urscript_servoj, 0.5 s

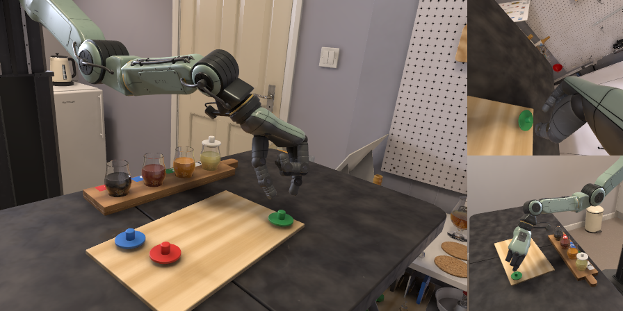R joints 0 53 45 24 -60 -67, 903 77 1015, 33 -18 -93, 57 82 5, 16, tips 19 31 149, 20 81 150, 8 52 90, -13 48 80. Torso joints 713. Camera 1181 -499 1293, -54 77 -32, 80 59 7
servoj([-0.0073, 0.9317, 0.7885, 0.4164, -1.0515, -1.1647])
rq_move(219)
set_thumb([0.019, 0.031, 0.149])
set_index([0.020, 0.081, 0.150])
set_middle([0.008, 0.052, 0.090])
set_ring([-0.013, 0.048, 0.080])
set_torso([0.713])

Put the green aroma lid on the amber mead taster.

servoj([-0.0053, 0.9363, 0.7439, 0.4295, -1.0134, -1.1748])
rq_move(232)
set_thumb([0.019, 0.036, 0.149])
set_index([0.020, 0.076, 0.150])
set_middle([0.007, 0.052, 0.089])
